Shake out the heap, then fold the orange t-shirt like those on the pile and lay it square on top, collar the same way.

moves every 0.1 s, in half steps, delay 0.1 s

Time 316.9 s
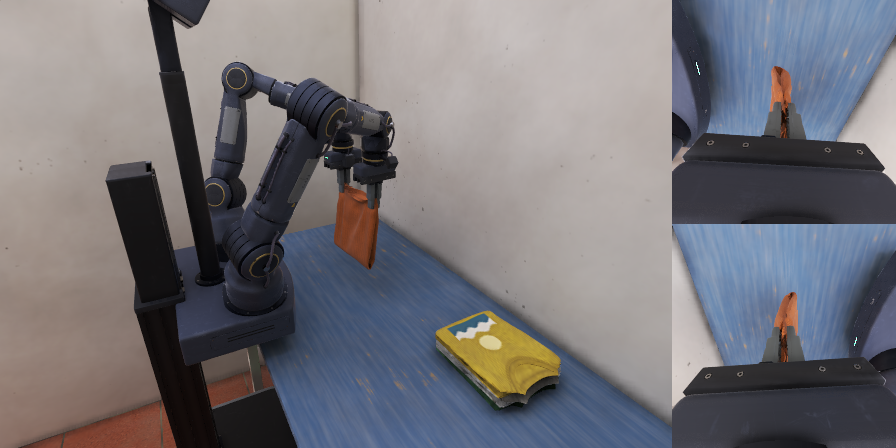C525 R523609507498600502412499452008e489530438 L503609543501600497588501547008e429524554

hold
hold
hold
hold
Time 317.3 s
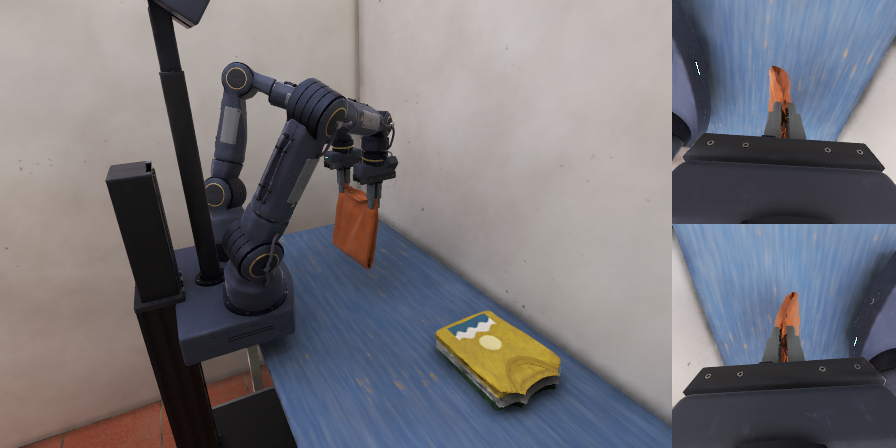C525 R523609507498600502412499452008e489530438 L503609543501600497588501547008e429524554

hold
hold
hold
hold
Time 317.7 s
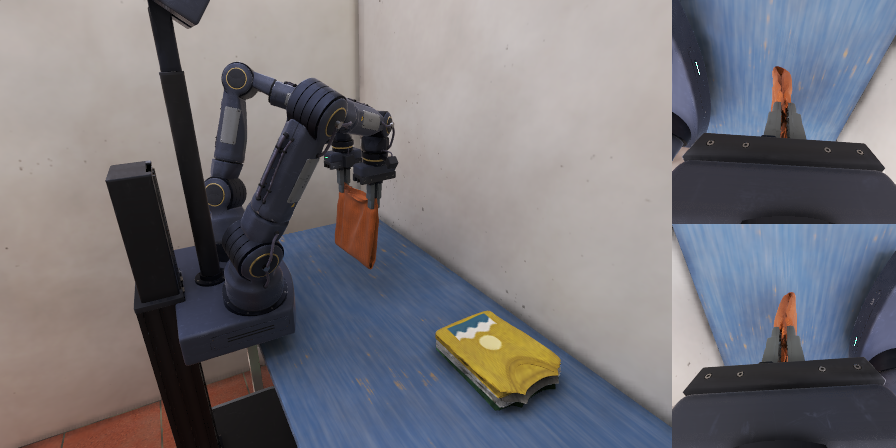C525 R523609507498600502412499452008e489530438 L503609543501600497588501547008e429524554

hold
hold
hold
hold
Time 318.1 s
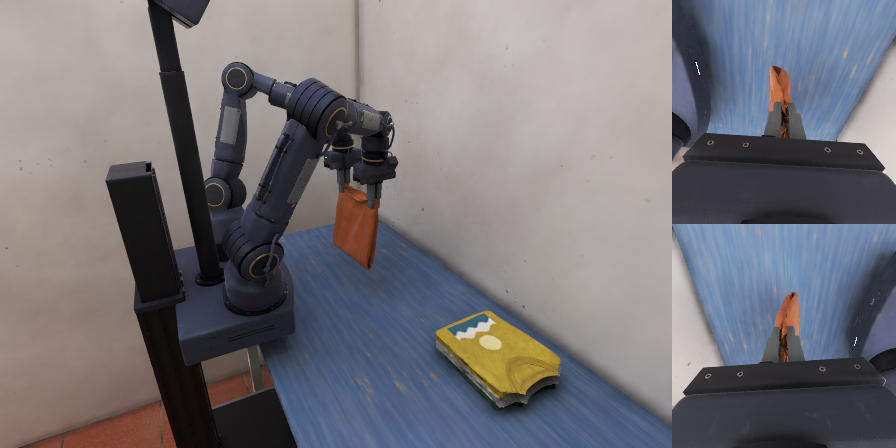C525 R523609507498600502412499452008e489530438 L503609543501600497588501547008e429524554

hold
hold
hold
B500497501
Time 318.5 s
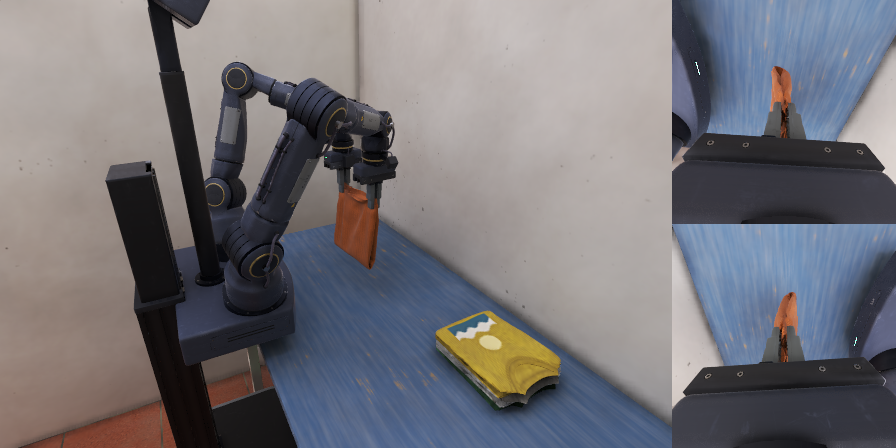C525 R523609507498600502412499452008e489530438 L503609543501600497588501547008e429524554

B500490504
B499481507
R499500496502502498500 L499498496502498498500 B499472510
B499464513
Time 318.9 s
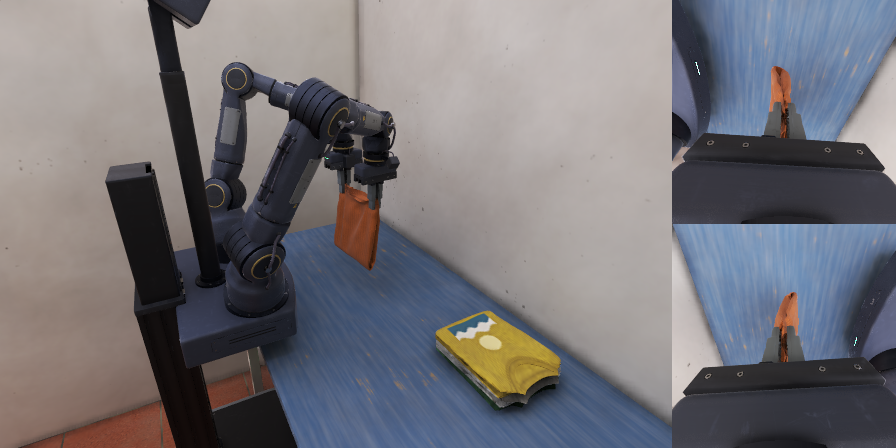C525 R524609503498600502413499451008e492530432 L504609540501600497587501549008e430524548

B498457516
B498450519
R499498496 L499498496 B498445520
R500498498 B498439523
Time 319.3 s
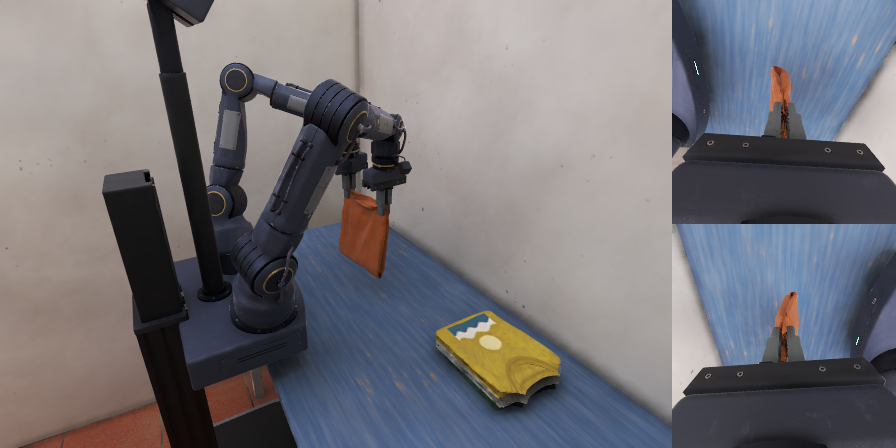C525 R530609491499600502415500447008e503530417 L508609526502600498584500554008e434524529

B498436524
B499433525
R498498500500498500500 L498498500500500500500 B499429526
B498428526
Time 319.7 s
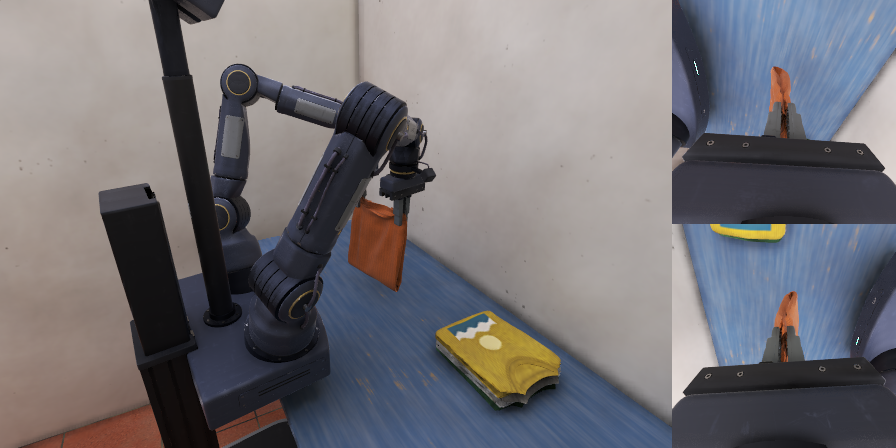C525 R540609473499600502419500441008e518530397 L515609507502600498580500560008e442524504

B498429526
B498430526
B498433525
B498437523
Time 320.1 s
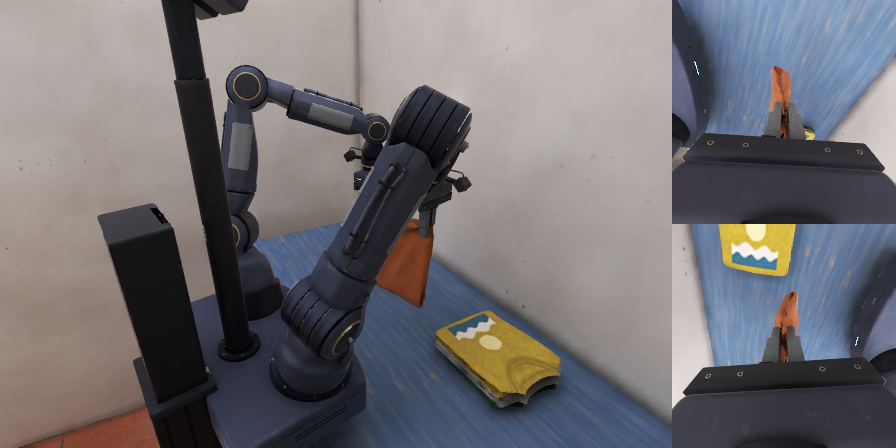C525 R552609454498600502424500435008e536530378 L525609486502600498576500565008e452524478

B498442522
B498446520
B499452517
B499460515
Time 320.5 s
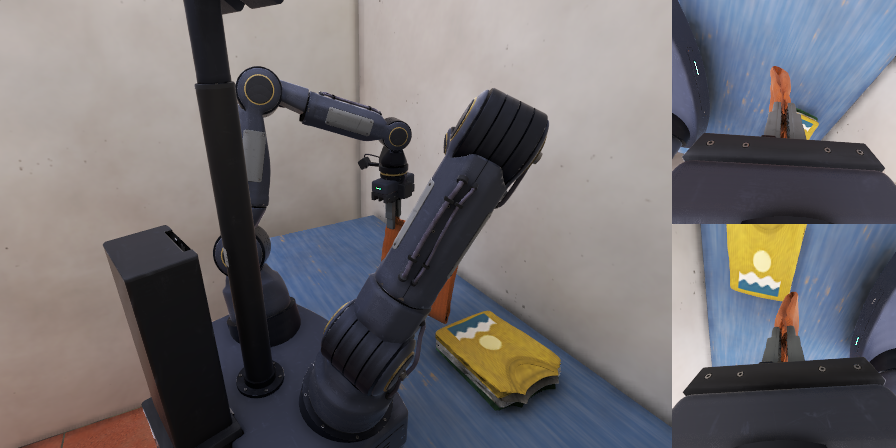C525 R563609440498600502429500430008e551530364 L534609470502600498571500570008e461524458

B499467513
B499475509
B499484505
L496500501 B500493503
